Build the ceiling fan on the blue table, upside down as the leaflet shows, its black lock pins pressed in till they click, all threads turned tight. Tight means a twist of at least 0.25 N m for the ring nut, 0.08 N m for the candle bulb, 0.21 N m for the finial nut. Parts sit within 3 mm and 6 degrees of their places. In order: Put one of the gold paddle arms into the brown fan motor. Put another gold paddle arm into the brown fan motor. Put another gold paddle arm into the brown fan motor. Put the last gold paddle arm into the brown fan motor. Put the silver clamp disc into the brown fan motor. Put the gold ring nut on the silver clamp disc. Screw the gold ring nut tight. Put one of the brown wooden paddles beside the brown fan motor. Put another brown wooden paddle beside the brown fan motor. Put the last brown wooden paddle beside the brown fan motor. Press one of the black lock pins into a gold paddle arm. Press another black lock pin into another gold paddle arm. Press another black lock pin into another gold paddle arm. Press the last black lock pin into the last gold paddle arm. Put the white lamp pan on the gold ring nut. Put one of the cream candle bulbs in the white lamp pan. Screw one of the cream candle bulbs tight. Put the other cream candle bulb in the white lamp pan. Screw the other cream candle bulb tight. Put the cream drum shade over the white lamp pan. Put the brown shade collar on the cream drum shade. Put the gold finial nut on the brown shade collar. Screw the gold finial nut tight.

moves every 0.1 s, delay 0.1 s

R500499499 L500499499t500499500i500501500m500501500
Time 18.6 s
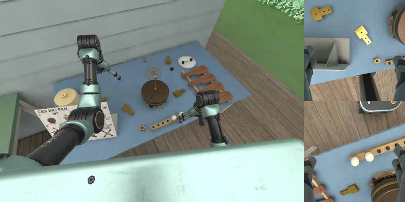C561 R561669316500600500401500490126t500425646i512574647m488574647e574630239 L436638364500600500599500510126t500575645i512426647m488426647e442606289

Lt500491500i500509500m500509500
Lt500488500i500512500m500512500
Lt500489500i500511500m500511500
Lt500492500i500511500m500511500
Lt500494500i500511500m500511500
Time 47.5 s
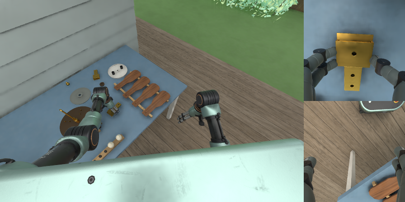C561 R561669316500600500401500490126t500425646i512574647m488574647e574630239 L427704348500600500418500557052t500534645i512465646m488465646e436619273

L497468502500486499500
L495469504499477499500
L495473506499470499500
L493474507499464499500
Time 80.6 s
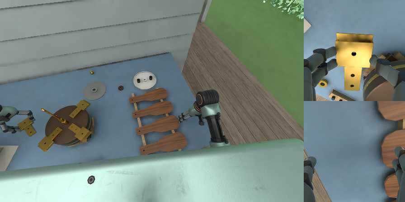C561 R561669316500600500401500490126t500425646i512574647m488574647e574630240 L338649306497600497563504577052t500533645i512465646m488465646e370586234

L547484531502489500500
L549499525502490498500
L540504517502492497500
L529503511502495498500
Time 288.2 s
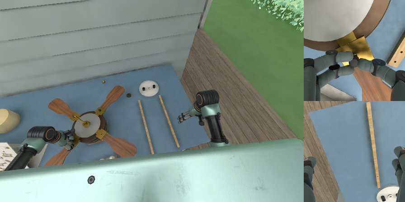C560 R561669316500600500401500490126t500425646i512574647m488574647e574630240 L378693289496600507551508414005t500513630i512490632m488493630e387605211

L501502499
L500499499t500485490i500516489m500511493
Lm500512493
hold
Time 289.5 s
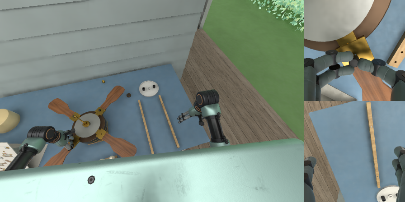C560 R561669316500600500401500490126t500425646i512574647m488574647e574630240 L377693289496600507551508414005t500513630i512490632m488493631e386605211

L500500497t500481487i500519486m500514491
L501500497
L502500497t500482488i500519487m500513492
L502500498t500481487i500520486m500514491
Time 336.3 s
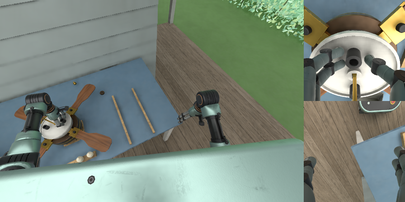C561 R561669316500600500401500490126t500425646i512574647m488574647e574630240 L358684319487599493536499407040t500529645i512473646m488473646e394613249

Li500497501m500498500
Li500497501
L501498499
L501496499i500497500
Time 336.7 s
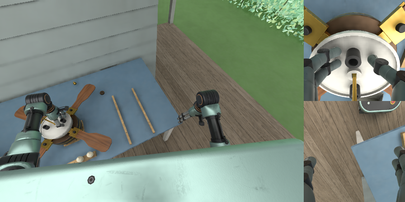C561 R561669316500600500401500490126t500425646i512574647m488574647e574630240 L358684319487599493536499407044t500531646i512470647m488470647e394613249

L500495499i500498500
L501487499i500500499
L504476500i500501500
L509471497499510500500
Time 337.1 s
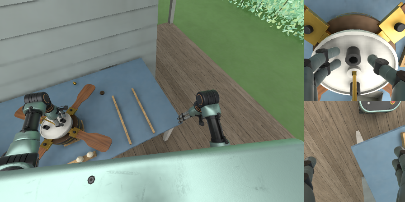C561 R561669316500600500401500490126t500425646i512574647m488574647e574630240 L358680319487599494536499407045t500531646i512469646m488470647e393612248

L515471492497523499500
L519477488496532498500
L521484486496536497500
L522493482495537496500
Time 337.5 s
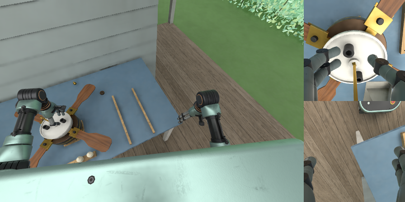C561 R561669316500600500401500490126t500425646i512574647m488574647e574630240 L364669316486599495500495400045t500531646i512469647m488470647e389610239

L523500479494536496500
L525505475493536495500
L526508472493536495500
L524511469494535495500
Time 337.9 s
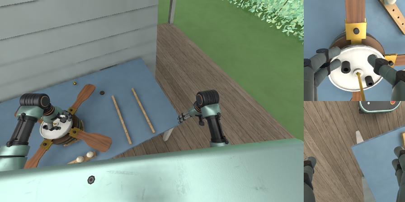C561 R561669316500600500401500490126t500425646i512574647m488574647e574630240 L375670306489599492447488416045t500531646i512469647m488470647e388610230

L524514466493536494500
L522515466494536494500
L521517466495537494500
L520521465496537494500
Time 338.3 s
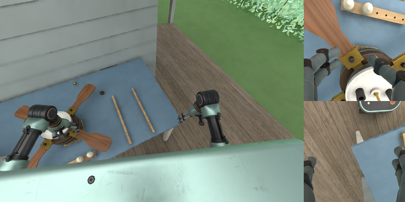C560 R561669316500600500401500490126t500425646i512574647m488574647e574630240 L385676292492599489411488457045t500531646i512469647m488470647e389609218

L521525463498537494500
L521527466501535494500
L520530470504532494500
L518528478506526494500
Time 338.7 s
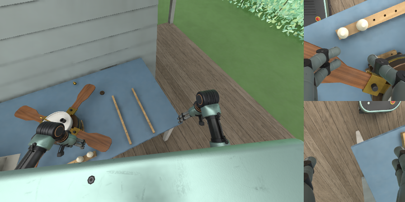C560 R561669316500600500401500490126t500425646i512574647m488574647e574630240 L393688277495599491401496510045t500531646i512469647m488470647e393608204

L514524485507518495500
L508514493505510497500
L503504498
hold
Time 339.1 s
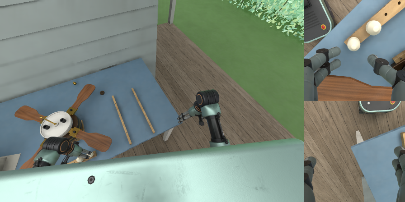C560 R561669316500600500401500490126t500425646i512574647m488574647e574630241 L398697273500600500405500533045t500531646i512469647m488470647e396608199

hold
L501512500t500502500i500499500m500498500
L500525500501500500500t500503500i500498500
L500533499m500498500
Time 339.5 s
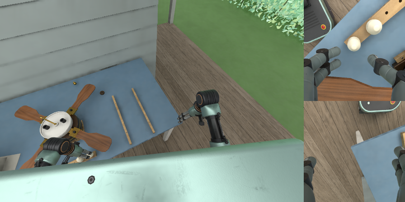C560 R561669316500600500401500490126t500425646i512574647m488574647e574630240 L399701273500600500405500532046t500532646i512469647m488469647e400611200

L500536499
L500531500
L501523500
L501512499
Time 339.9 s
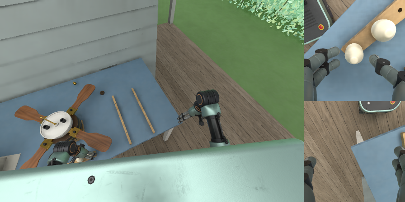C560 R561669316500600500401500490126t500425646i512574647m488574647e574630240 L398715273500600500405500533050t500534645i512467647m488468646e408618204

hold
hold
hold
hold
hold
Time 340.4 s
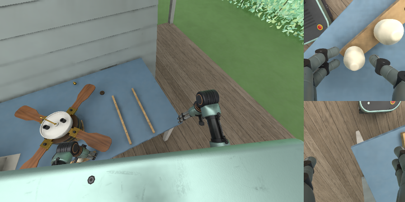C560 R561669316500600500401500490126t500425646i512574647m488574647e574630240 L398717273500600501405500533050t500534645i512467647m488468646e409619204

L499499500
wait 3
Lt500492500i500508500m500508500
Lt500488500i500512500m500512500
Lt500488500i500512500m500512500
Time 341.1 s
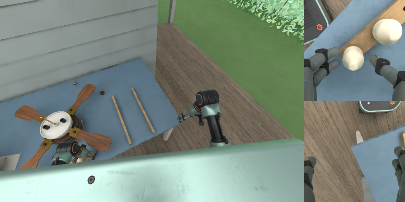C560 R561669316500600500401500490126t500425646i512574647m488574647e574630240 L398717273500600501405500533042t500530646i512471647m488471647e409618204

Lt500497500i500502500m500502500
Lt500493498i500505499m500505499
Lt500488495i500509497m500509497
Lt500485494i500512496m500511496
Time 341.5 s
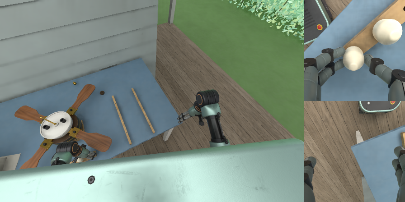C560 R561669316500600500401500490126t500425646i512574647m488574647e574630240 L398717273500600501405500533027t500522645i512478647m488478646e409618204

Lt500487495i500512496
Lt500487496i500513496m500511497
hold
hold
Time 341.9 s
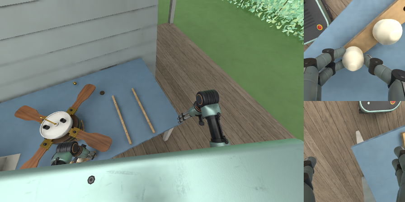C560 R561669316500600500401500490126t500425646i512574647m488574647e574630240 L398717273500600501405500533025t500521645i512479646m488479646e409618204

L500497499
L500493499
L500483499
L500474499
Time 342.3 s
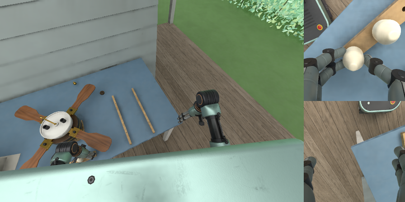C560 R561669316500600500401500490126t500425646i512574647m488574647e574630240 L398715273500600500405500533025t500521645i512479646m488480646e407617203

L499468499499497500500
L497465498497491500500
L492463497494482501500
L487464497492473503500
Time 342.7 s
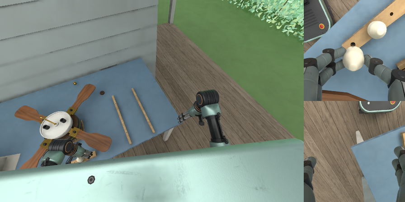C560 R561669316500600500401500490126t500425646i512574647m488574647e574630240 L397701272499600498403500523025t500521645i512479646m488480646e397609201

L484467499491466504500
L482472502492464505500
L480475507494463506500
L480476511495463507500
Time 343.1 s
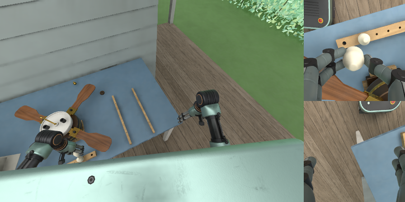C560 R561669316500600500401500490126t500425646i512574647m488574647e574630240 L389687272497599485404493474025t500521645i512479646m488480646e386602207

L481477516496462508500
L483477519498462508500
L486475522500462507500
L489474526501462507500
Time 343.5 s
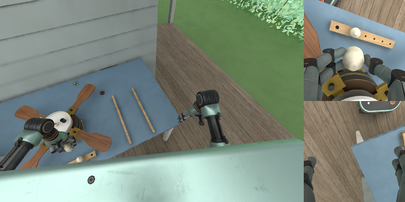C560 R561669316500600500401500490126t500425646i512574647m488574647e574630240 L381677280497598478435482426025t500521645i512479646m488480646e381600216

L490474529503462506500
L491474530504463505500
L490474531505463505500
L490474532506462504500
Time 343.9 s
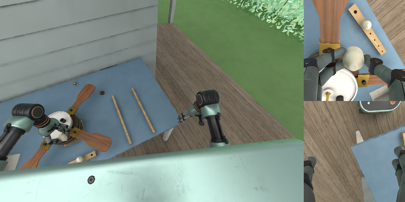C560 R561669316500600500401500490126t500425646i512574647m488574647e574630240 L376666293500598482486482403025t500521645i512479646m488480646e379600225

L487474531506461504500
L484475529505462504500
L482475528505462504500
L481476525505462504500
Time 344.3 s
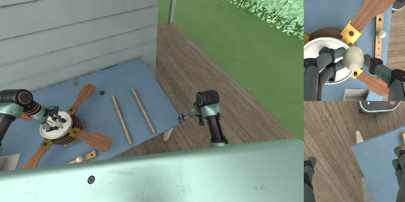C560 R561669316500600500401500490126t500425646i512574647m488574647e574630240 L370655307503600491544491410025t500521645i512479646m488480646e377598234

L479476522505462504500
L478480519504463503500
L483500514503471502500
L488521510502479501500
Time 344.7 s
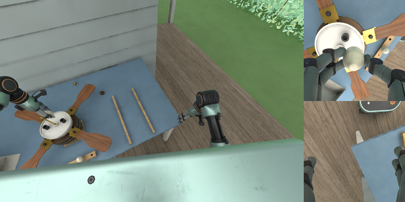C561 R561669316500600500401500490126t500425646i512574647m488574647e574630240 L360647317501600498584498447025t500521645i512479646m488480646e377597241

L494531504501489501500
L499531500
L502527499
L502523498
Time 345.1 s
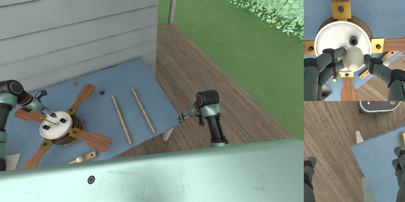C561 R561669316500600500401500490126t500425646i512574647m488574647e575630240 L358661319501600499591499459025t500521645i512479646m488480646e383603243

L501512498
L501503499
hold
hold
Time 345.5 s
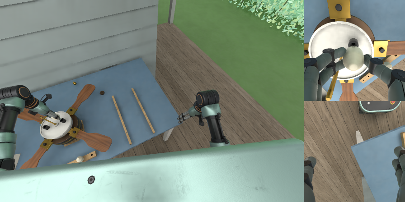C561 R561669316500600500401500490126t500425646i512574647m488574647e574630240 L358666319501600499591499459025t500521645i512479646m488480646e384604244

hold
hold
hold
L502498499
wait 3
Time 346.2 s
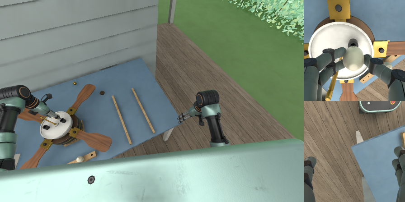C561 R561669316500600500401500490126t500425646i512574647m488574647e574630240 L358666319500600499591499459025t500521645i512479646m488480646e384604244

L501500499
L501502499500499501500
L500504499
L501504499
L501504500
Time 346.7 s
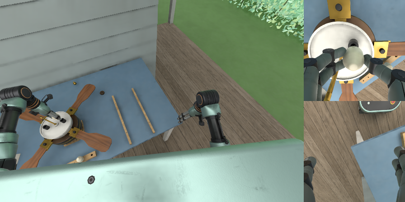C561 R561669316500600500401500490126t500425646i512574647m488574647e574630240 L358667319500600499591500460025t500521645i512479646m488480646e385605244

L501504500
L500504499
L500504499
L501504499
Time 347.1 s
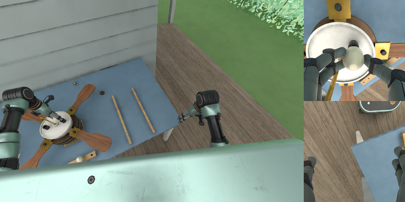C561 R561669316500600500401500490126t500425646i512574647m488574647e574630240 L358670319500600499591500460025t500521645i512479646m488480646e386606245

L502504499
L501504499
L501503499
L501501499
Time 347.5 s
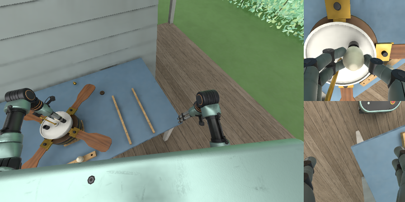C561 R561669316500600500401500490126t500425646i512574647m488574647e574630240 L358672319500600499591500460025t500522645i512479646m488480646e386607245

L501498499
L500498499
L500499499
hold
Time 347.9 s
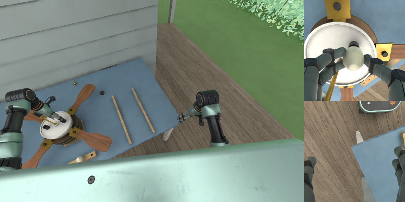C561 R561669316500600500401500490126t500425646i512574647m488574647e574630240 L358672319500600499591500460025t500522645i512479646m488480646e386607245

hold
hold
L500499499500519500500
L500499499500539500500
L500499499500547500500
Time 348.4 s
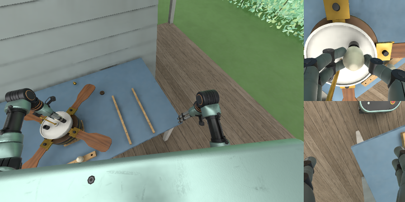C561 R561669316500600500401500490126t500425646i512574647m488574647e574630240 L358672319500600499582500443025t500522645i512479646m488480646e386607245

L500499499500548500500
L500499499500547500500
L500499499500547500500
L500499499500547500500
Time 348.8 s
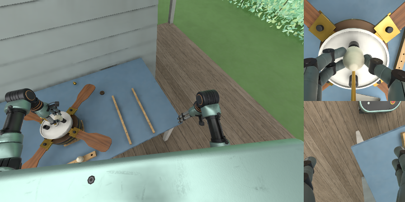C561 R561669316500600500401500490126t500425646i512574647m488574647e574630240 L358672319499600500524500403025t500522645i512479646m488480646e386607245

L501499499500547500500
L501499499500547500500
L501499499500543500500
L501499499500528500500
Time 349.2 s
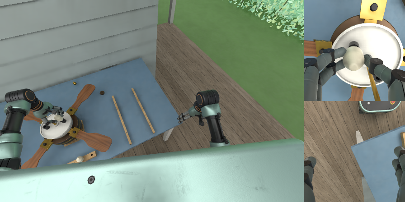C561 R561669316500600500401500490126t500425646i512574647m488574647e574630240 L358672319499600500456500410025t500522645i512479646m488480646e386606244

hold
hold
hold
Lt500493498i500506499m500505499
Lt500501500i500501500m500501500
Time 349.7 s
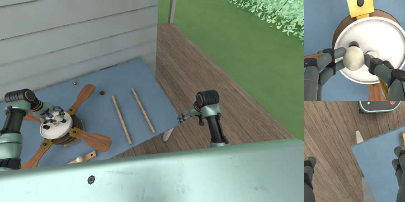C561 R561669316500600500401500490126t500425646i512574647m488574647e574630240 L358672319499600500442500419026t500522645i512479647m488480646e386606244

L501499499500499500500t500501500i500499500m500499500
L500499499500494500500t500502500i500497500m500497500
L501500499500477500500t500503500i500496500m500496500
L501500499500459500500t500504500i500496500m500496500
L501499499500451500500
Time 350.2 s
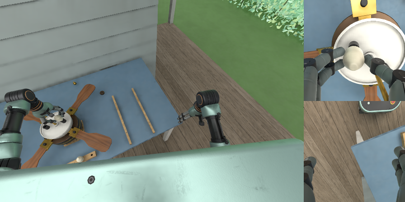C561 R561669316500600500401500490126t500425646i512574647m488574647e574630240 L358672319499600500463500407033t500525645i512475647m488476646e386607245

L501498499500450500500m500497500
L502498499501450500500t500501500i500499500
L502499499501449500500
L501499499500449500500
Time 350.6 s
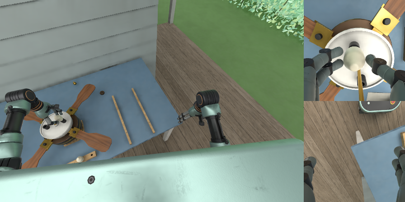C561 R561669316500600500401500490126t500425646i512574647m488574647e574630240 L358672319500600500537500407038t500528645i512473647m488473647e386607244

L501499499500450500500
L501499500500450500500
L501498500500452500500
L501498499500470500500
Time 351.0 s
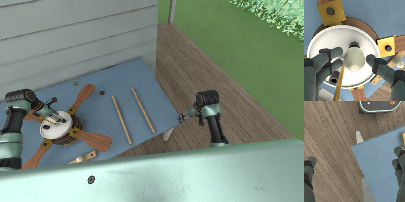C561 R561669316500600500401500490126t500425646i512574647m488574647e574630240 L358672319500600500591500458038t500528645i512473647m488473647e387607245

hold
hold
hold
Lt500495500i500505500m500505500
hold
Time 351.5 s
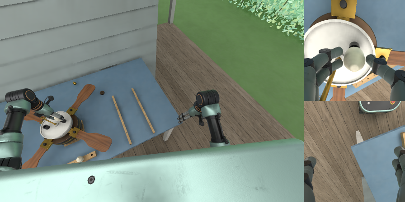C561 R561669316500600500401500490126t500425646i512574647m488574647e574630240 L358672319500600500596500474038t500528645i512473647m488473647e386607245

L501499500501501500500t500495500i500505500m500505500
Lt500501500i500505500m500505500
L501498499500502501500t500498500i500501500m500501500
L501499499500505500500t500492497i500504498m500504498
